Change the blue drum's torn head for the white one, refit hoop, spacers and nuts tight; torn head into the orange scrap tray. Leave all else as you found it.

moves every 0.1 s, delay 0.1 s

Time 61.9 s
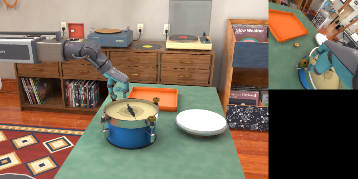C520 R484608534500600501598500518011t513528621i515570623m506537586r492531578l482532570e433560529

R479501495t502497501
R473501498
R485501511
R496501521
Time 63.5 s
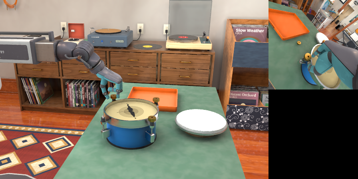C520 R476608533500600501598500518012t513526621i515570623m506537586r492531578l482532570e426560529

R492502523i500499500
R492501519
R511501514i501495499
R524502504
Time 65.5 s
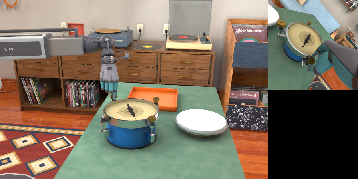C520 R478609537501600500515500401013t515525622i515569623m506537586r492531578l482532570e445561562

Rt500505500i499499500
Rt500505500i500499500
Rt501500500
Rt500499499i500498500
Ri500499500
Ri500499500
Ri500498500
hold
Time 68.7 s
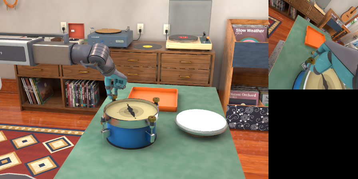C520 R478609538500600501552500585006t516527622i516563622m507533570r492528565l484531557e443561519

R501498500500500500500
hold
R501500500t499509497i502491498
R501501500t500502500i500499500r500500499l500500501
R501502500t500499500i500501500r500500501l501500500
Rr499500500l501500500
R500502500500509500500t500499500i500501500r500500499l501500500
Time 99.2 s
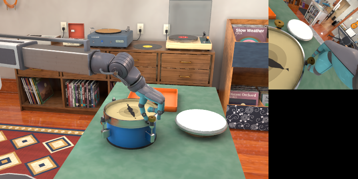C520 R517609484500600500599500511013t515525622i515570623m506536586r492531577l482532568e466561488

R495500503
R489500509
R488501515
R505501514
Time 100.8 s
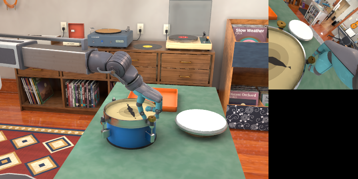C520 R514608486500600500599500511014t514526622i515573623m506537587r492531579l482532570e464561490

R523501507i501496500
R520501493i500499500
R505501480
R505501476
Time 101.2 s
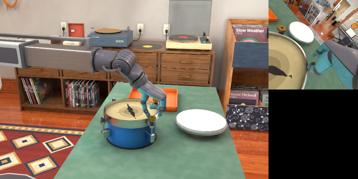C520 R519608489500600500599500511013t516525622i515569623m506537587r492531579l482532570e468560492

R510502477t494502500
R496502484t493508499
R477501491t496511499
R478500496t499504499
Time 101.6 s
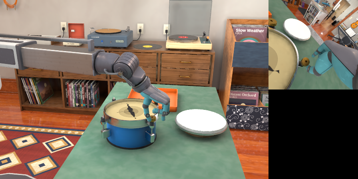C520 R519608480500600500599500511016t515522622i515570623m506537587r492531579l482532570e469560484

R491501499t501500500
hold
hold
R503501512t501499500
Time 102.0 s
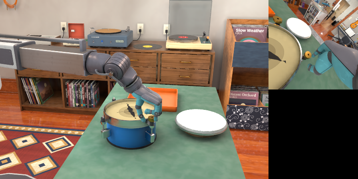C520 R514608479500600500599500511012t514526622i515570623m506537587r492531579l482532570e464560483

R504501523
R496501525
R490501522
R505501515
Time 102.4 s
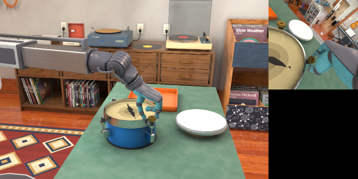C520 R514608486500600500599500511015t515525622i514574623m506537587r492531579l482532570e463560489

R524501507i500496499
R519502493i500499500
R504501480
R504501476
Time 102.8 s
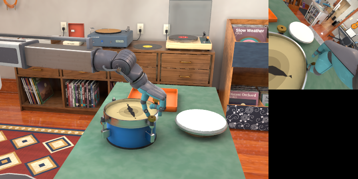C520 R519608489500600500599500511013t516525622i515569623m506537587r492531579l482532570e468560492

R510501478t495502500i500501500
R496501484t495507499
R478501493t497510498
R481501508t500504499
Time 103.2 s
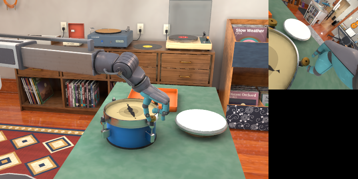C520 R519608480500600500599500511016t515522623i515570623m506537587r492531579l482532570e469560484

R495501521t501500500
R496501524
R491501521i501497500
R505501514
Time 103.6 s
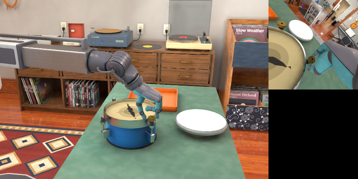C520 R514608486500600500599500511014t515526622i515573623m506537587r492531579l482532570e463560490

R523501507i500495499
R520501493i500499500
R505501480
R505501476
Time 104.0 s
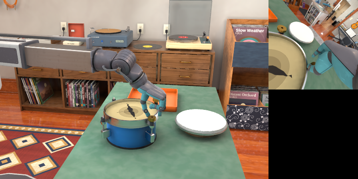C520 R519608489500600500599500511013t516525622i515568623m506537587r492531579l482532570e468560492

R509502478t494502500
R496502484t493507499
R478501492t496510498
R481500507t500504499
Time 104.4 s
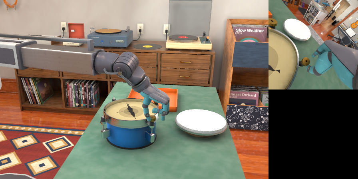C520 R519608480500600500599500511016t514523623i515570623m506537587r492531579l482532570e469560484

R495501521t501500500
R496501525t502499500
R491501522
R505501514
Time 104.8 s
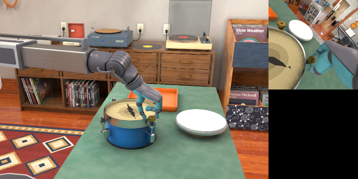C520 R514608486500600500599500511014t514526622i515573623m506537587r492531579l482532570e463560490

R523502507i500496499
R519502493i500499500
R505501480
R505500476i500501500
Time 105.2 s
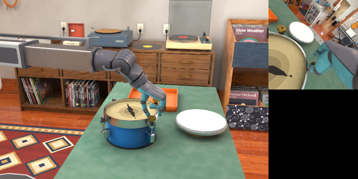C520 R519608489500600500599500511012t516525622i515569623m506537587r492531579l482532570e468560492

R510501478t494501500
R496502484t494507499
R478502493t496510499i500501500
R481501508t500504499
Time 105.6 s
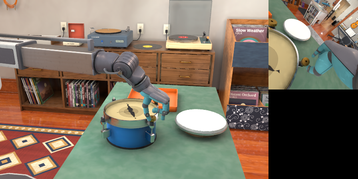C520 R519608480500600500599500511016t515522622i515569623m506537587r492531579l482532570e469560484

R495501520t501501500
R496501524t502499500
R491501522i501497500
R505501515i500496500
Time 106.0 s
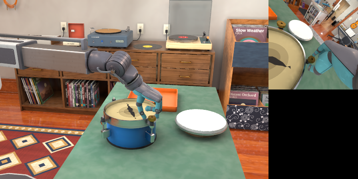C520 R514608486500600500599500511014t515526622i515573623m506537587r492531579l482532570e463560489

R523501507i500496500
R520501493i500499500
R505501480
R505501476
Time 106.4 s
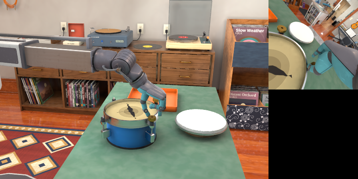C520 R519608489500600500599500511013t516525622i515569623m506537587r492531579l482532570e468560492

R510501477t494501500
R496502484t493507499
R477502491t496510498
R478501496t499504499
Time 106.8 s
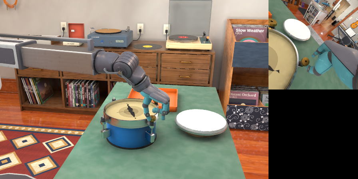C520 R519608480500600500599500511016t515522622i515570623m506537587r492531579l482532570e469560484

Rt501500500
hold
hold
R503501512
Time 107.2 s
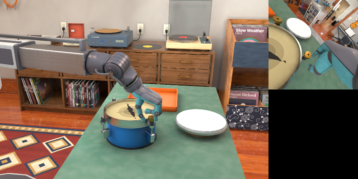C520 R514608479500600500599500511013t514526622i515570623m506537587r492531579l482532570e464560483

R504501523
R496501525
R490501522
R504501515
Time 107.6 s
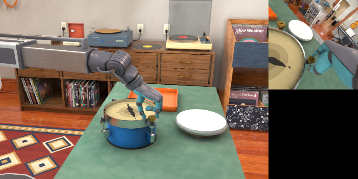C520 R514608486500600500599500511015t515525622i514573623m506537587r492531579l482532570e464560489

R523501507i500497499
R519501493i500499500
R505501480
R505501476i500501500
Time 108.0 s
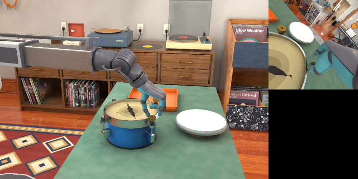C520 R518608489500600500599500511013t516525622i515569623m506537587r492531579l482532570e468560491

R510502478
R496502485t496507499
R478501493t498509498
R481501508t500504499
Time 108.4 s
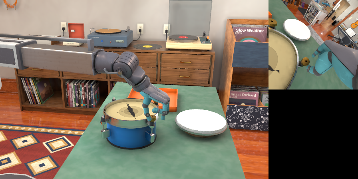C520 R519608480500600500599500511015t515523622i515570623m506537587r492531579l482532570e469560484

R495501521t501500500
R495501524
R490501521
R505501514i500496500
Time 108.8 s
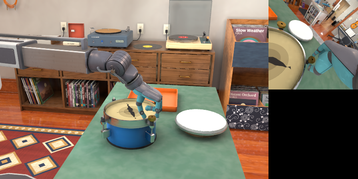C520 R514608486500600500599500511014t515526622i515573623m506537587r492531579l482532570e463560490

R524501507i500495500
R520501493i500499500
R505501480
R504501476t499500500
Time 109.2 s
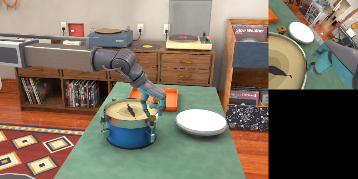C520 R519608489500600500599500511013t516525622i515569623m506537587r492531579l482532570e468560492

R510502478t494502500
R496502484t493507499
R478502493t496509498
R481501508t500504499
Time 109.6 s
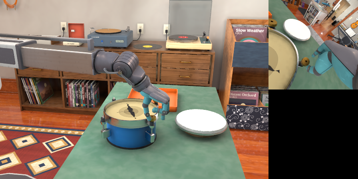C520 R519608480500600500599500511015t514523623i515570623m506537587r492531579l482532570e469560484

R497501519t501500500
R506503515
R507505507
R505505500t501499500
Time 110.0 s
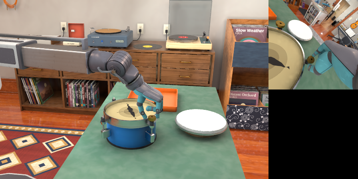C520 R515608484500600500599500511013t514526622i515571623m506537587r492531579l482532570e465560488

hold
hold
hold
R500501500500519500500
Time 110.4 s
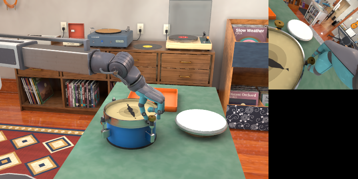C520 R516609484500600500599500511014t515525622i515570623m506537587r492531579l482532570e466561488

R500501500500539501500
R500501501500547501500
R500501500499548500500
R500501500499548500500
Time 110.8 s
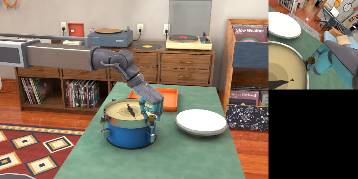C520 R516609484499600501591501459014t515525622i515570623m506537587r492531579l482532570e466561498

R500501500499547500500
R500501500499548501500
R500501500499548501500
R501501500498548501500
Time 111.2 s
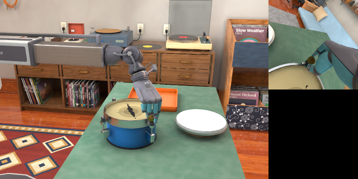C520 R516609484500600502544501410014t515525622i515570623m506537587r492531579l482532570e474561512

R500501500498545501500
R500500500499528501500
R500500501500511501500
R500501500
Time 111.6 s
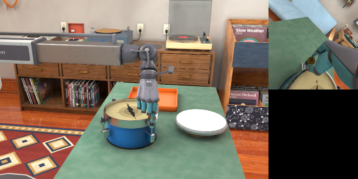C520 R516609484501600500495500400014t515525622i515570623m506537587r492531579l482532570e488561517

Rt500502500i500496500
Rt500505500i501493499
hold
Rt500499500
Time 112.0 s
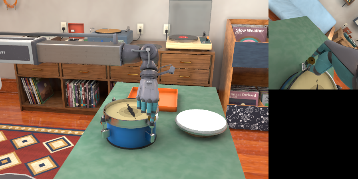C520 R516609484500600500494500400011t515526622i516566623m506537587r492531579l482532570e489561517

Rt500505498m500499499r500500499
Rt501511497i501491499m500498496r500499496l501499497
R500501501500496500500t502517495i502486497l501499496
R501501500500478500500m500498496r500499496
R501501500500459500500i502485496m500498496r500499496l501499496
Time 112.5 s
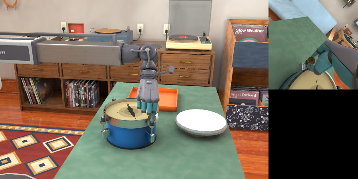C520 R516609484500600501500501400008t515527622i516565623m506535584r492531576l483531567e489561517

R500501500500449499500m501498496r500499496l501500496
R500501501501447499500m501499496r500499496
R500501501501447499500t500515496i502486497m501499496r500499496l501500496
R500501500500447499500t499514496m500499496r500499496l501500496
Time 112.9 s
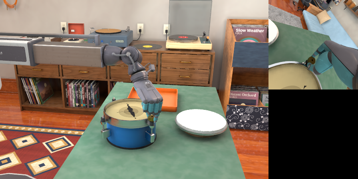C520 R516609484499600501567501425006t517528621i516565622m507533579r492530572l483531563e473561511

R501500500500447498500m500499496r500499496
R501501500501447498500t498513496i502484496m500499496r500499496l500500497
R500501500501447499500m500499496r500499496l500500498
R500500501501446499500
